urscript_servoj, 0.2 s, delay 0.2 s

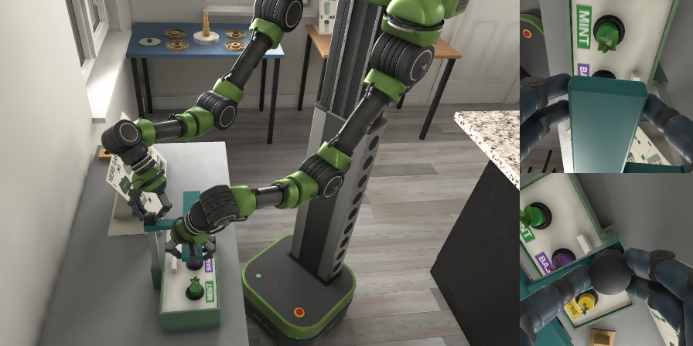R joints -6 43 65 44 -113 76, 696 -73 1102, 15 10 -98, 54 -84 0, 23, tips 0 -19 144, 12 21 146, -12 20 146. L joints -6 32 78 28 -79 156, 674 82 1064, -13 -16 -98, 81 -59 -1, 50, tips 0 34 145, 12 -33 146, -12 -33 146. Torso joints 763. Base. Camera 1056 655 1916, -56 -52 -64, -72 70 6
servoj([-0.1082, 0.7480, 1.1304, 0.7610, -1.9643, 1.3200]) # right
rq_move(208) # right
set_thumb([0.000, -0.019, 0.144]) # right
set_index([0.012, 0.021, 0.146]) # right
set_middle([-0.012, 0.020, 0.146]) # right
servoj([-0.1071, 0.5547, 1.3560, 0.4867, -1.3746, 2.7269]) # left
rq_move(154) # left
set_thumb([0.000, 0.034, 0.145]) # left
set_index([0.012, -0.033, 0.146]) # left
set_middle([-0.012, -0.033, 0.146]) # left
set_torso([0.763])
set_base([0.000, 0.000, 0.0000])

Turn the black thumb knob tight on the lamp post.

servoj([-0.1266, 0.6406, 1.3233, 0.7032, -1.7190, 1.7335]) # right
rq_move(240) # right
set_thumb([0.000, -0.003, 0.138]) # right
set_index([0.012, 0.006, 0.141]) # right
set_middle([-0.012, 0.007, 0.142]) # right
servoj([-0.1065, 0.5515, 1.3610, 0.4895, -1.3713, 2.7249]) # left
rq_move(185) # left
set_thumb([0.000, 0.020, 0.142]) # left
set_index([0.012, -0.022, 0.143]) # left
set_middle([-0.012, -0.022, 0.144]) # left
set_base([0.000, 0.000, 0.0001])
